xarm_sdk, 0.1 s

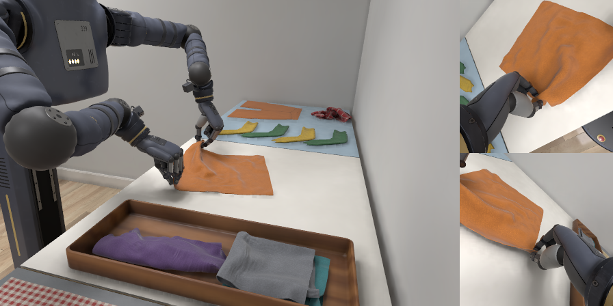R 372 -7 28, 13 8 -99, 97 20 14, 0, tips 16 42 123, 17 52 124, 7 45 63, -10 43 56, -22 42 51. L 355 245 49, -40 -3 -91, -91 5 40, 0, tips 17 -39 123, 17 -54 124, 6 -45 62, -10 -43 56, -22 -42 51. Base. Camera 725 -741 401, -25 91 -34, 96 28 4
right.set_servo_cartesian([372.4, -7.2, 27.6, 172.0, -3.1, 102.1])
right.set_gripper_position(0)
right.move_thumb(16.2, 41.7, 122.8)
right.move_index(16.8, 51.9, 123.8)
right.move_middle(6.6, 45.0, 62.6)
right.move_ring(-10.0, 43.0, 55.9)
right.move_little(-22.0, 41.9, 50.9)
left.set_servo_cartesian([354.6, 244.6, 49.3, 156.3, -2.6, -91.9])
left.set_gripper_position(0)
left.move_thumb(16.7, -39.3, 122.9)
left.move_index(17.4, -53.6, 123.8)
left.move_middle(6.4, -45.4, 62.5)
left.move_ring(-10.3, -43.2, 55.9)
left.move_little(-22.0, -41.8, 50.8)
base.move(0.0, 0.0, 0.0)

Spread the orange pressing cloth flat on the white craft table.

right.set_servo_cartesian([372.3, -7.3, 25.4, 172.6, -2.8, 102.6])
right.move_thumb(17.0, 53.0, 118.5)
right.move_index(18.7, 40.9, 118.8)
right.move_ring(-10.1, 43.2, 55.7)
right.move_little(-21.6, 42.0, 51.0)
left.set_servo_cartesian([354.8, 244.6, 46.1, 156.8, -2.7, -91.4])
left.set_gripper_position(3)
left.move_thumb(17.3, -52.3, 117.8)
left.move_index(19.0, -41.7, 118.7)
left.move_middle(6.3, -44.6, 63.1)
left.move_ring(-10.7, -42.6, 55.8)
left.move_little(-21.6, -41.8, 50.8)
base.move(0.1, 0.0, 0.0)
